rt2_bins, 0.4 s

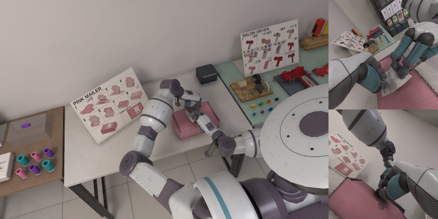R 637 29 971, 82 11 -56, 54 19 82, 0, tips 22 50 153, 30 64 154, 6 64 153. L 715 16 957, -1 0 -100, -4 100 1, 7, tips 22 -45 153, 30 -72 155, 6 -72 154. Base. Camera -107 327 2029, 63 -11 -77, -29 -95 -11

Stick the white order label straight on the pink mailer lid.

0 129 128 129 128 128 128 255 127 124 129 128 130 129 128 129 129 128 128 128 128 128 128 237 128 129 128 128 128 128 128 128 128 128 128 128
